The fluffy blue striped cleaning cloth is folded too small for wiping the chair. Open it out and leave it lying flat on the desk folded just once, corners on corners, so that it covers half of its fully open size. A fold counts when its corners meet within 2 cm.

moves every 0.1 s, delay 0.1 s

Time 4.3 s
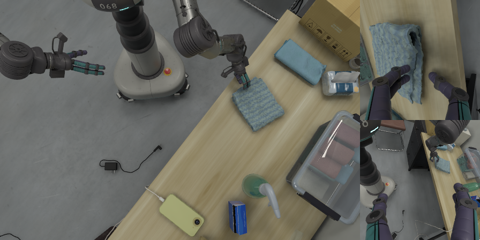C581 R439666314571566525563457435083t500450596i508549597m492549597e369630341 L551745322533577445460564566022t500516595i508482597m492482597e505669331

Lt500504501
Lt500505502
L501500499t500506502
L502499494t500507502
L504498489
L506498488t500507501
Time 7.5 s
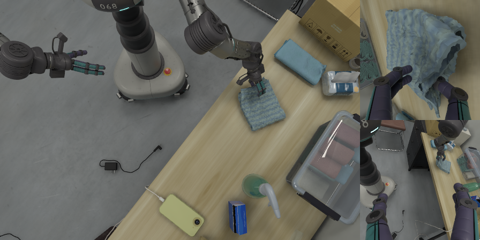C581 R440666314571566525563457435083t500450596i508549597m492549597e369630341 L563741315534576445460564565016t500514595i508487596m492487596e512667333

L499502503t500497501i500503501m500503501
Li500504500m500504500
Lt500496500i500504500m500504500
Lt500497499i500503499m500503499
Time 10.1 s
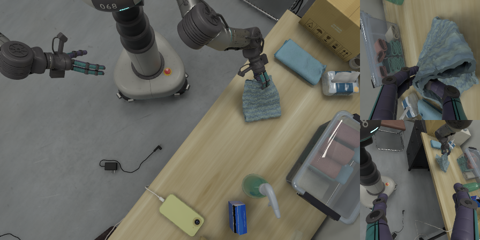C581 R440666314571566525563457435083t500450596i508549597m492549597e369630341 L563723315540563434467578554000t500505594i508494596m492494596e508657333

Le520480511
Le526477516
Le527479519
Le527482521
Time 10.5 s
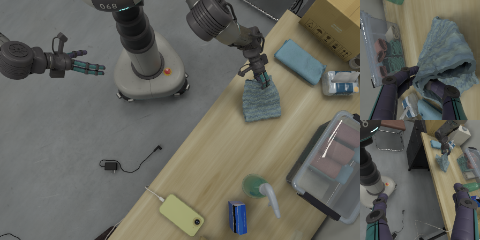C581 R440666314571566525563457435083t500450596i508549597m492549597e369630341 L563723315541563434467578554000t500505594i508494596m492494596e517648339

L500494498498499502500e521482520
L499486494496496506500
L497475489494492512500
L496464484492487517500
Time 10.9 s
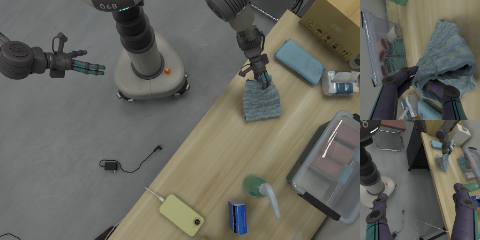C581 R440666314571566525563457435083t500450596i508549597m492549597e369630341 L563719313539563433460577549000t500505594i508494596m492494596e523640346

L495457480490484521500
L493455478488483523500i500510495
L492455477488483524500
L490457476489483524500
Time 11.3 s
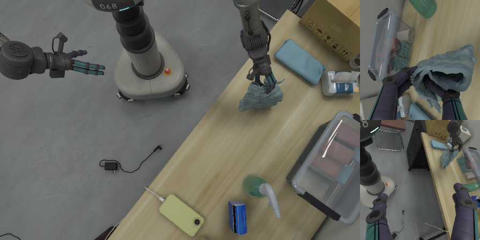C581 R440666314571566525563457435083t500450596i508549597m492549597e369630341 L560701304535564432428565525000t500505594i508495596m492495596e524627359

L489461475490483525500
L488466475491483526500
L487471475491484526500
L487476475492484527500
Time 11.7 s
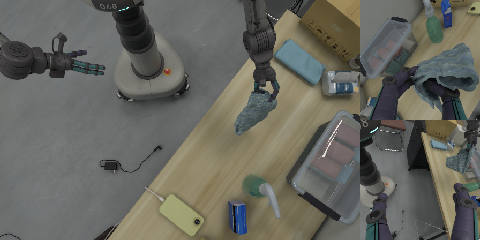C581 R440666314570566525563457435083t500450596i508549597m492549597e369630341 L555685293528566430406535496000t500505594i508495595m492495596e525624364

L486481475493485527500
L484485474494486528500
L482488473495486529500
L479490471496487529500
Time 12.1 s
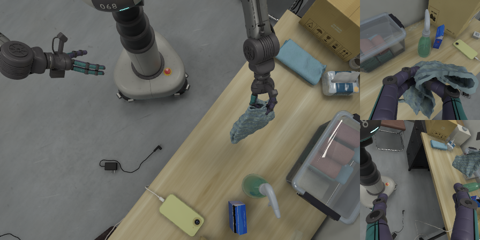C581 R440666314570566525563457435083t500450596i508549597m492549597e369630341 L548677281514569429405488470000t500505594i508496595m492495596e524626360

L476491470496488529500
L473492469497489529500
L472492469497489530500
L472493469497489530500
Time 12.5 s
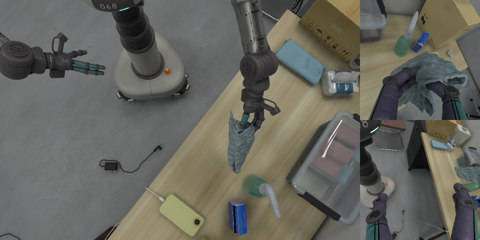C581 R440666314570566525563457435083t500450596i508549597m492549597e369630341 L538674269498568427423453458000t500505594i508496595m492495596e521632350

L474494472498490529500
L476495475498492528500
L483497483498494524500
L493499493499497518500
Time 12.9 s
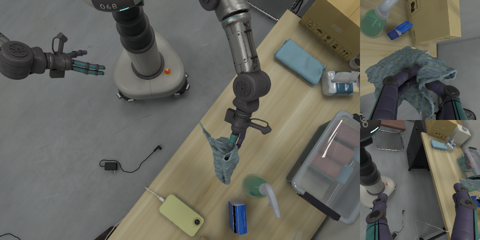C581 R439666314571566525563457435083t500450596i508549597m492549597e369630341 L526671257479560423459423451000t500505594i508496595m492495596e518640343

L503503505500499512500
L511508516500501507500
L518514526500502503500
L523520534501504501500
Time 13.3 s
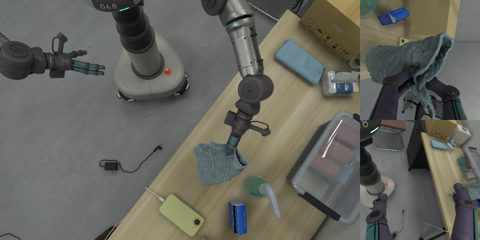C581 R439666314571566525563457435083t500450596i508549597m492549597e369630341 L530675262471557423469419451000t500505594i508496595m492495596e525640347

L525526539502505500500
L526531540502504499500
L525536538502503498500
L523540536503503499500
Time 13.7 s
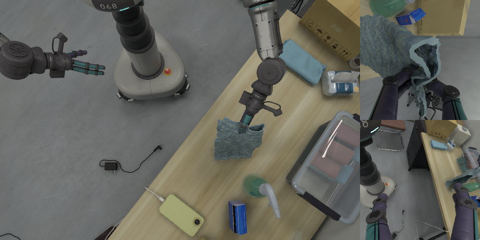C581 R440666314571566525563457435083t500450596i508549597m492549597e369630341 L539686277468559426466420451000t500505594i508496595m492495596e537642359

L522543534503502500500e522522522
L521544533503500500500e520524521
L521543532503499499500
L521542532504500499500
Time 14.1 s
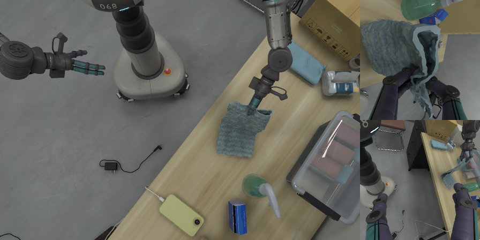C581 R440666314570566525563457435083t500450596i508549597m492549597e369630341 L549704292467562429464422448000t500505594i508496595m492495596e545652368

L521541532
L520539532503500499500
L520538531
L520537531
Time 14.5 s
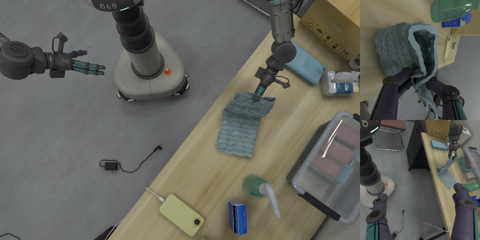C581 R440666314570566525563457435083t500450596i508549597m492549597e369630341 L558722305468566432463425445000t500505594i508496595m492495596e549662374

L519533529499500500500
L517527526498500501500
L516524524497500502500
L515523524495500502500
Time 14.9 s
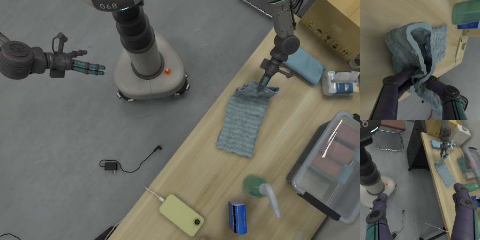C581 R440666314571566525563457435083t500450596i508549597m492549597e369630341 L566736319467564430464423447000t500505594i508496595m492495596e550672375

L513519521495500502500
L510514517497500502500
L506508510498500501500
L502503504
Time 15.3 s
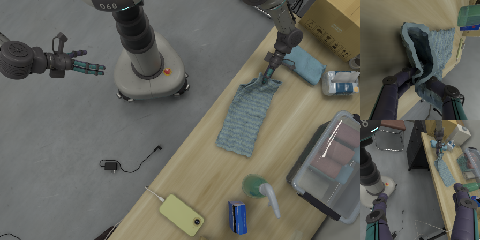C581 R440666314570566525563457435083t500450596i508549597m492549597e369630341 L571742325465559427466420451000t500505594i508496595m492495596e548681375

hold
L500500500
hold
hold
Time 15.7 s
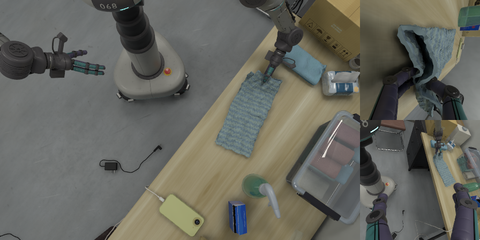C581 R440666314570566525563457435083t500450596i508549597m492549597e369630341 L571743326466559427466419452000t500505594i508496595m492495596e548681375

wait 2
Lt500491496i500506498m500507497
Lt500499499i500498500m500499499
Lt500508502i500491502m500492501
Lt500510502i500490502m500491501
Lt500511502i500490502m500491502
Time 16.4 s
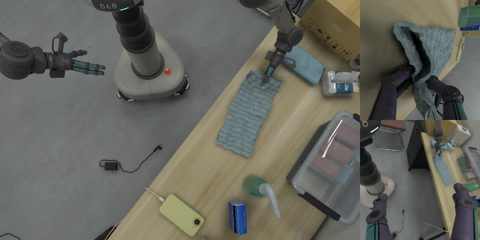C581 R440666314570566525563457435083t500450596i508549597m492549597e369630341 L571743326466559427466419451009t500510595i508490596m492490596e548681375

Lt500506501i500495501m500495501
Lt500502500i500498500m500498500
hold
L503500504501499499500t500502500i500497500m500497500
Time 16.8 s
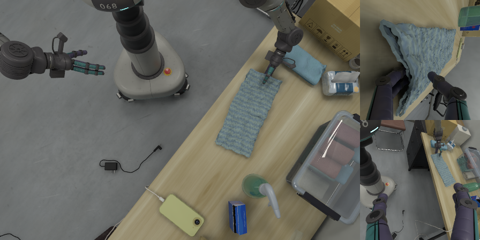C581 R440666314570566525563457435083t500450596i508549597m492549597e369630341 L571743326466559427466419451019t500516596i508485597m492485597e548681375

L508499510502498498500
L511497514502497496500i500498500m500498500
L511495515503497495500t500500499
L507490517503497495500t500503500i500497500m500497500
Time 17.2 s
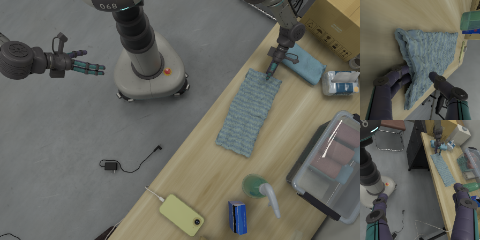C581 R440666314570566525563457435083t500450596i508549597m492549597e369630341 L575742331471563428464423447023t500518596i508483597m492483597e549678378

L502486519503496495500t500507500i500494500m500494500
L496483518502497497500t500510500i500490500m500490500
L493481514501498498500
L494479511501498497500
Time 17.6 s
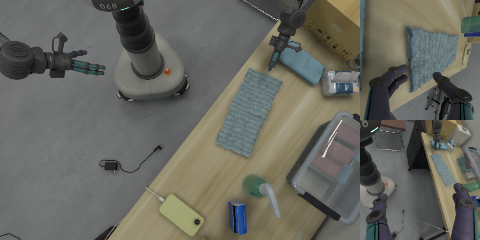C581 R440666314571566525563457435083t500450596i508549597m492549597e369630341 L574735338478566428463426443038t500525596i508475597m492475597e551672397

L496476511501498496500
L493469513501498497500
L489462513500499498500t500501500
L489465511500499498500
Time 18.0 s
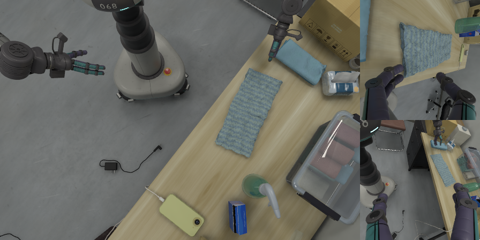C581 R440666314571566525563457435083t500450596i508549597m492549597e369630341 L571722343483568428462428442043t500527596i508473597m492473597e547670413

L491474507
L495486503500500499500
hold
hold
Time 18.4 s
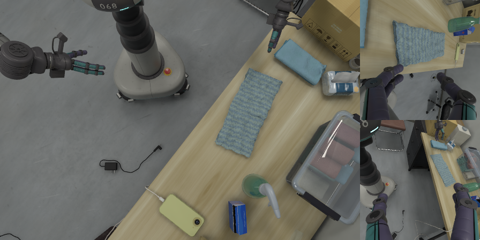C581 R440666314570566525563457435083t500450596i508549597m492549597e369630341 L569715345485568428461429441043t500528596i508473597m492473597e544667418

hold
hold
hold
hold
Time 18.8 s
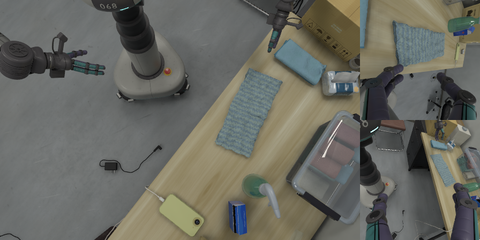C581 R440666314570566525563457435083t500450596i508549597m492549597e369630341 L569715345485568428461429441043t500528596i508473597m492473597e545667418

hold
hold
hold
hold
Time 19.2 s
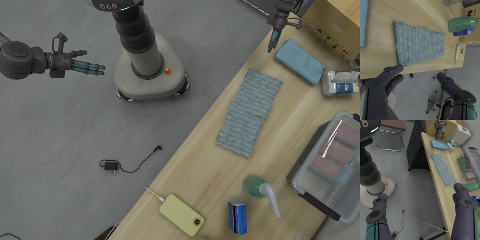C581 R440666314570566525563457435083t500450596i508549597m492549597e369630341 L569715345485568428461429441043t500528596i508473597m492473597e545667418

done
